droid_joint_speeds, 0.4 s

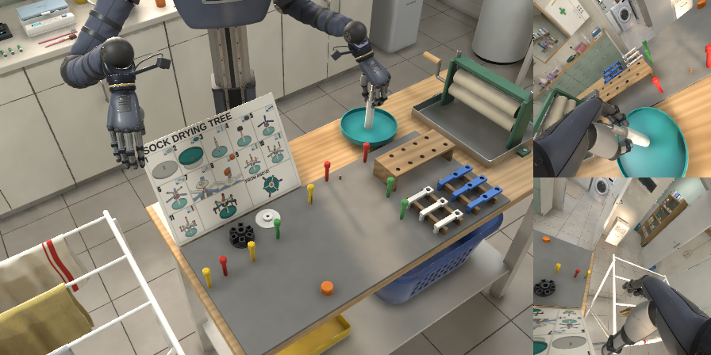R joints 35 38 -25 115 33 -94 35, 546 -241 1195, 0 0 -100, 100 0 0, 96, tips 15 -12 123, 21 106 124, 4 106 125, -13 107 122, -28 104 102. L joints -44 -4 41 131 25 -55 -1, 204 434 989, 0 0 -100, -84 -54 0, 20, tips 15 -29 125, 24 -64 126, 7 -64 126, -10 -40 66, -22 -39 59. Torso joints 937. Base. Camera 1489 -6 1984, -71 5 -71, 12 99 -5

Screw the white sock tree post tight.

[0.00, 0.00, 0.00, 0.01, 0.00, 0.00, 0.00, 0.00, 0.000, 0.000, 0.000, 0.000, 0.000, 0.000, 0.000, 0.000, 0.000, 0.000, 0.000, 0.000, 0.000, 0.000, 0.000, -0.12, 0.17, -0.03, -0.04, 0.23, 0.09, -0.15, 0.96, 0.003, -0.026, -0.010, -0.003, 0.015, -0.004, -0.002, 0.008, -0.005, 0.000, 0.000, -0.005, 0.001, -0.002, -0.003, 0.000, 0.000, 0.000, 0.000]
